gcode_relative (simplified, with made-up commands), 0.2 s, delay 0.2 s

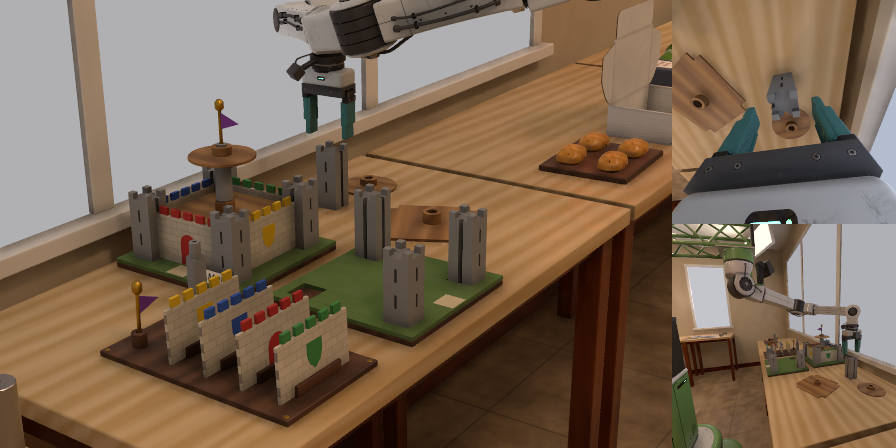R 907 -99 162, 0 0 -100, 100 5 0, 74. Base. Camera -371 1609 771, 56 -75 -35, -81 -59 -2

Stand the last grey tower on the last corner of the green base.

G91 G1 X0.0 Y-0.9 Z-20.0 A0.2 B0.1 C0.0 S74.1
